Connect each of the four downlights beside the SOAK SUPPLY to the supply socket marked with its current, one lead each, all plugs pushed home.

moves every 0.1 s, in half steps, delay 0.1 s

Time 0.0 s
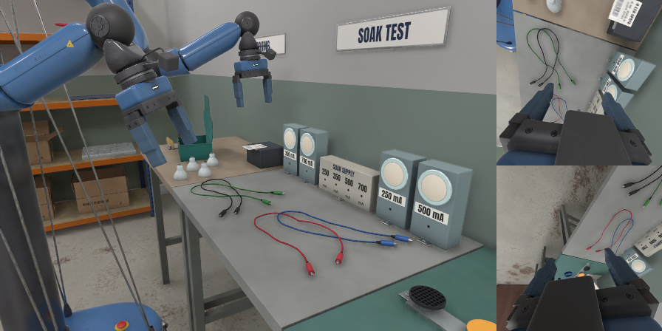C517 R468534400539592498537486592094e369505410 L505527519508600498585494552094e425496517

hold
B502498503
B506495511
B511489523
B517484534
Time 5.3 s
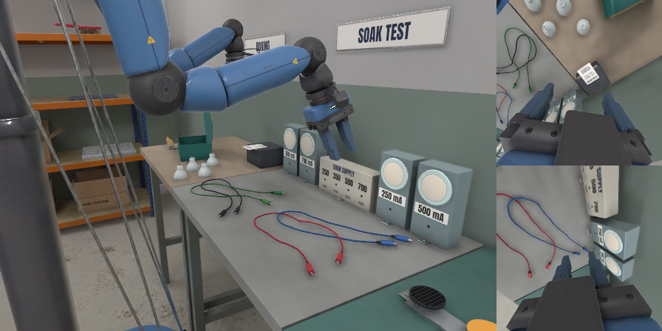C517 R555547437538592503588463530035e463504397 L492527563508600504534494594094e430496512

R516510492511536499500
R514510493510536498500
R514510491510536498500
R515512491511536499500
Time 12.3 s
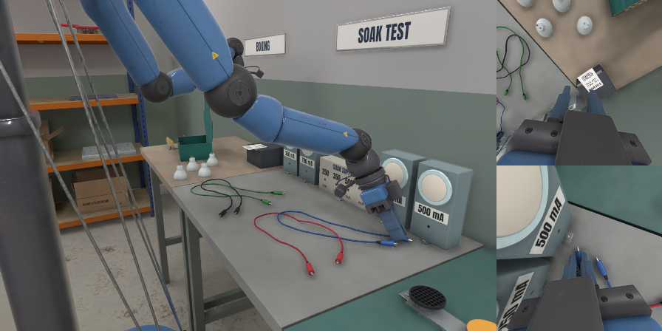C517 R585591421543586474448500415010e493507408 L492542563508600504534494594034e431511512

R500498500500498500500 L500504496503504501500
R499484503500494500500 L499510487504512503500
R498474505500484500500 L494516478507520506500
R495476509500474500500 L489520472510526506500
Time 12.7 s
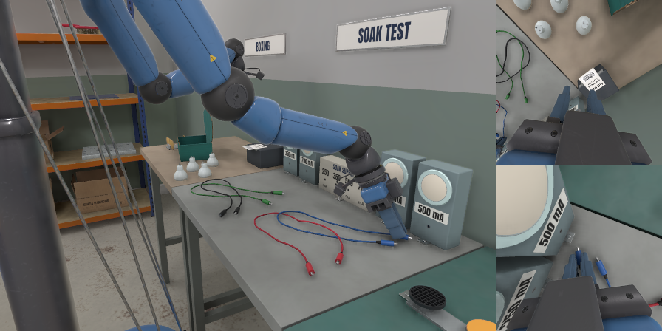C517 R585589421544587475451500413010e491508407 L492543561507600505539493592034e430511511

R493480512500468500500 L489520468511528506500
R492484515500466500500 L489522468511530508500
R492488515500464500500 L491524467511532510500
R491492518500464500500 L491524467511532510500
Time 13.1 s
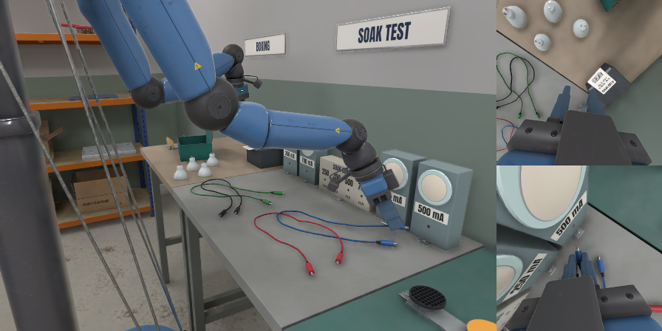C517 R583585424549587488477500403010e483513403 L489549553503599514562488578034e425515503

R490492520500464500500 L491526467510532511500
R488494521500464500500 L491524467510530511500
R485496520500466500500 L489522468510530511500
R487496519502466499500 L488524466510530511500
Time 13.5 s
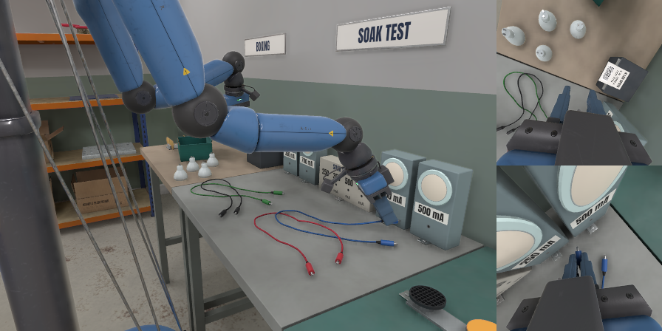C517 R581584429550587502504500400010e478515401 L487554546498598521579488560034e420517497

R487498519502464499500 L491524467509532514500
R488498521500464500500 L491524467509530514500
R488500521500466500500 L491524467507530514500
R491500522500466500500 L492522468507528514500
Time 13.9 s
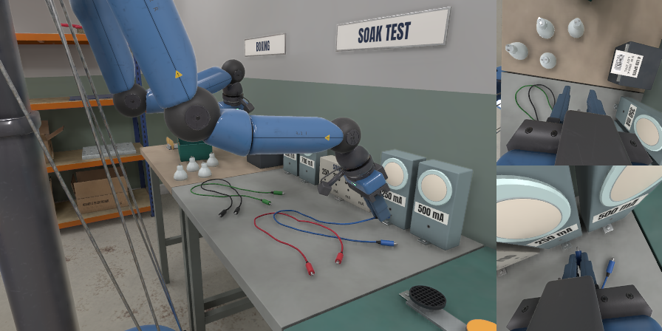C517 R578583433548587514527500404010e476516399 L485559539495596528591493542034e417518493

R497500521500472500500 L492518473506524513500
R502500519500482500500 L492514479504518509500
R504500514500492500500 L496508486503512505500
R504500509500496500500
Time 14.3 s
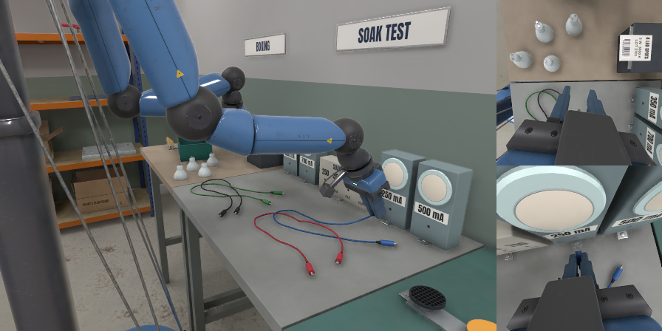C517 R578584437545586522544500410010e477516399 L484562534492594533597500526034e414519490

hold
hold
L500500500
hold
hold
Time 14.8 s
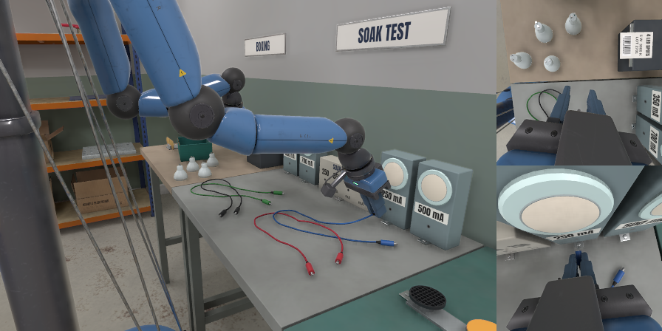C517 R578584438545586523545500411010e478515400 L484563534492594533597500525034e414519490

hold
R505500502
R511500504
R511498506
R510500506
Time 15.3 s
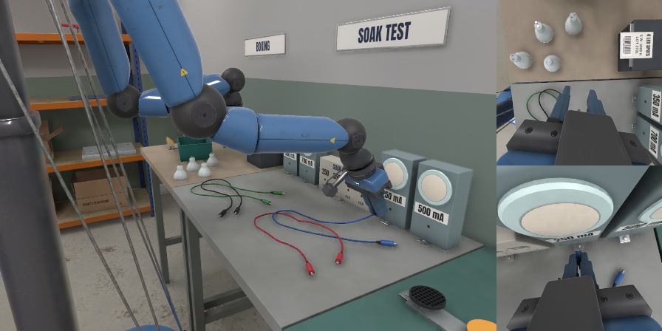C517 R580584439545586523545500411010e479515400 L484563534492594533597500525034e414519490

R511500506
R511498504
R511496506
R517496508501502497500
